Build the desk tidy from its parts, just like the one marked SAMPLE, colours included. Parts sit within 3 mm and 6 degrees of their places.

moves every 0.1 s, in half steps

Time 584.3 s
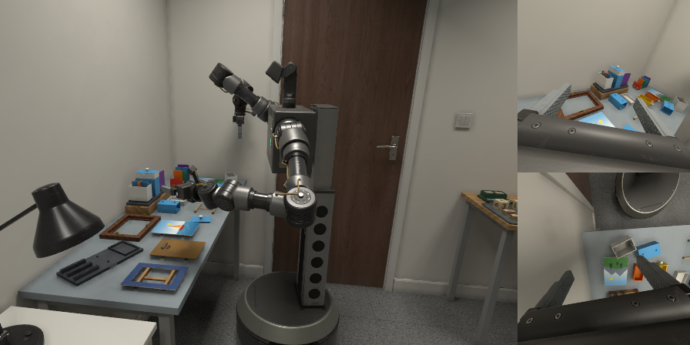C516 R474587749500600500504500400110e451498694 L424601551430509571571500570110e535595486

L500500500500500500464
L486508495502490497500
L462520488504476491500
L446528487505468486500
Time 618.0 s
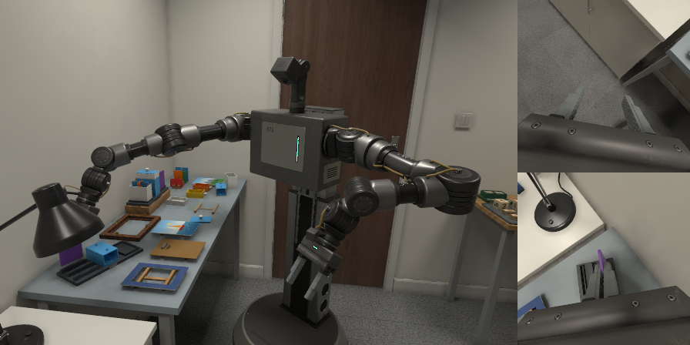C516 R347634493471582450413500550003e420558553 L529631432451582471449500586067e624564444

R501522503
R500520500
R500520500
R502520501
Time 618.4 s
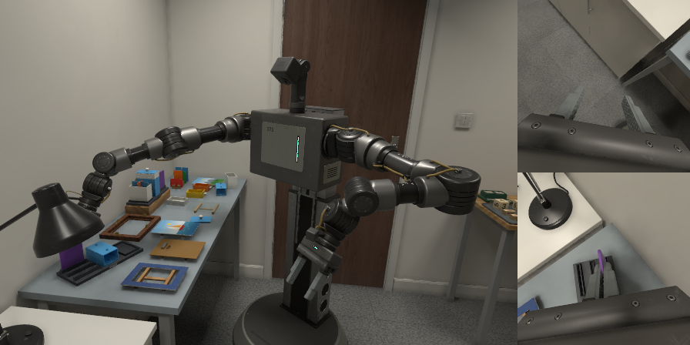C516 R347639493470582450414500551003e420561553 L529631432451582471449500586067e624564444

R500512500
hold
hold
hold
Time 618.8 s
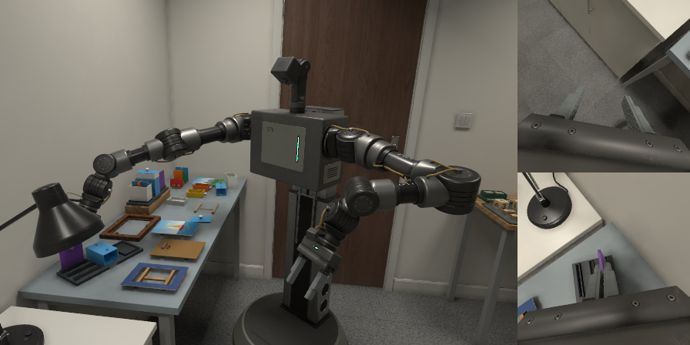C516 R347640493470582450414500551003e419562554 L529631432451582471449500586067e624564444

R501502503
R501502503500500500510
R499502502501500498506
R500500500
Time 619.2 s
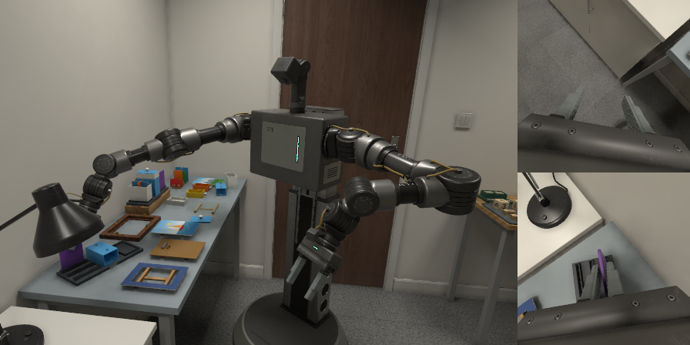C516 R347640493471582451414500551008e419562554 L529631432451582471449500586067e624564444

R499498502
R502494501
R504478508
R510458514
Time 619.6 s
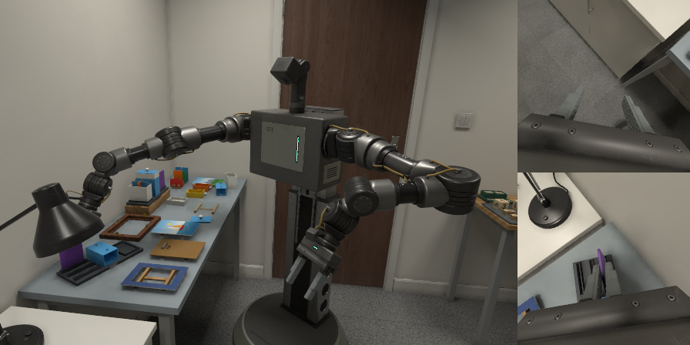C516 R347637494471582451414500551008e420560553 L529631432451582471449500586067e624564444

R512446518
R510448517
R505470511
R502492504500500500500
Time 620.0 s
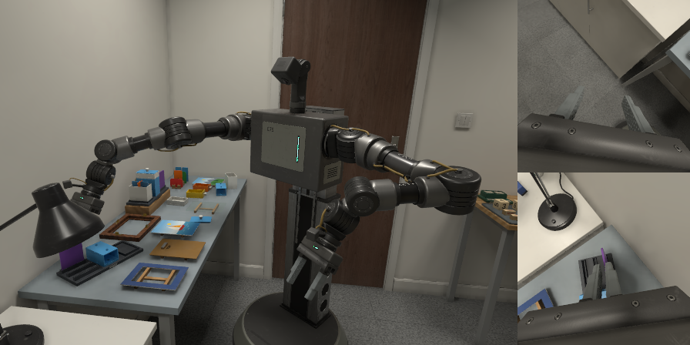C516 R349628497471582450414500551008e425551548 L529631432451582471449500586067e624564444

hold
hold
hold
hold
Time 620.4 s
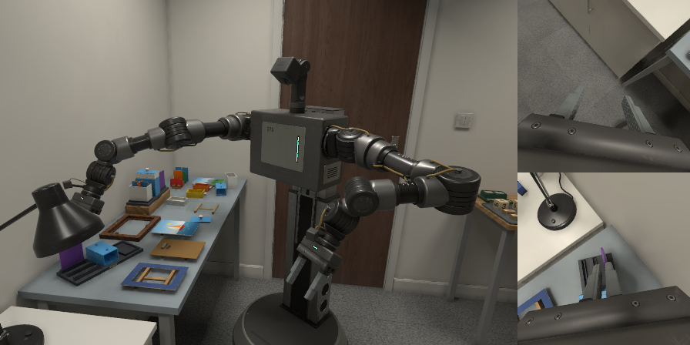C516 R349628497471582450414500551008e425551548 L529631432451582471449500586067e624564444

hold
R499502502
hold
hold
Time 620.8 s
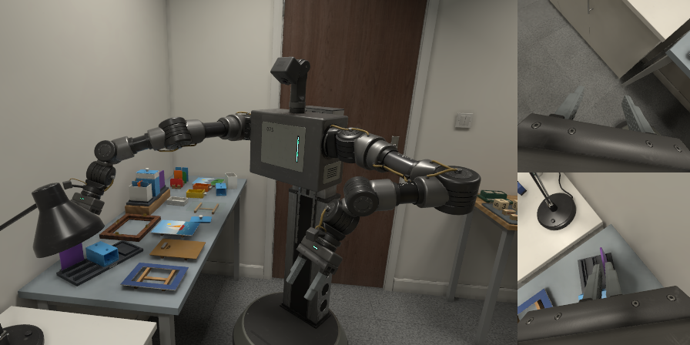C516 R349629497471582450414500551008e425551548 L529631432451582471449500586067e624564444

R500500500
hold
R500498507500502500512
R507492546500506500500
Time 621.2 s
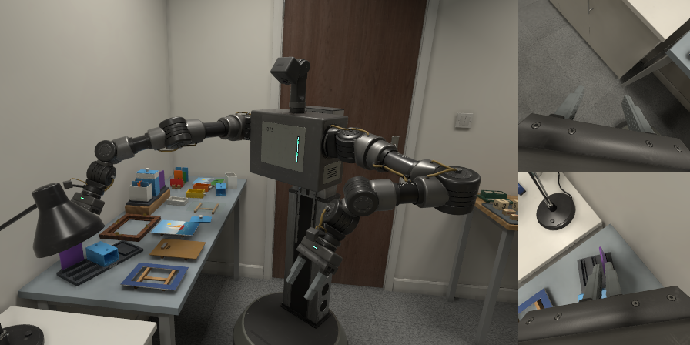C516 R349629499470582451414500552008e425551548 L529631432451582471449500586067e624564444

R515482591500512500500
R520476611500514500500e531454480
R521476614500514500500e521456490
R519480613501514498500e511464498
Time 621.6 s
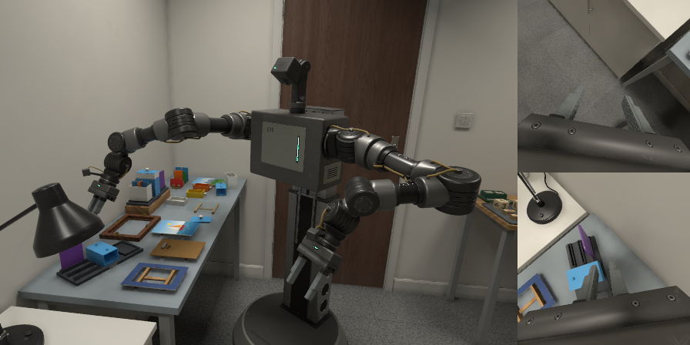C516 R353624522465581454420500560020e431542544 L529631432451582471449500586067e624564444

R517480612501516498500e502468504
R517480612500516500500e496470509
R519480613500514500500
R519478616501514498500
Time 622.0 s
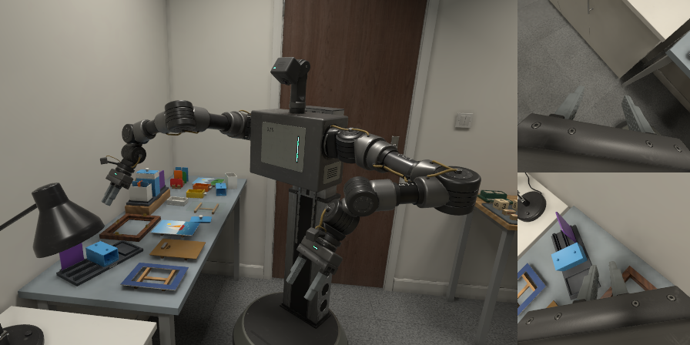C516 R357619546460581458428500569020e431535545 L529631432451582471449500586067e624564444

R519480613501514498500
R518480615501516498500e468464539
R518480615501516498500e461446556
R519480613501514498500e457446565
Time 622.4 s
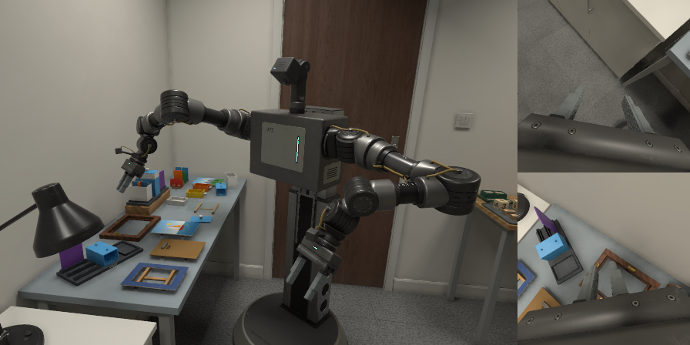C516 R361615571455582463436500577020e424527554 L529631432451582471449500586067e624564444

R519478616500514500500e456446574
R518478615500514500500e457444582
R519480613501514498500e461450587
R519480613501516498500e468444599
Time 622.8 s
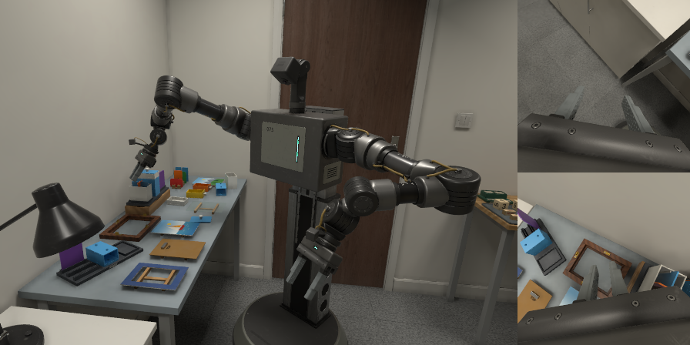C516 R365610596452582469445500583020e415516571 L529631432451582471449500586067e624564444

R519480613500516500500e473448603
R520482611500514500500e473464598
R519484613501514498500
R519490613499516497500
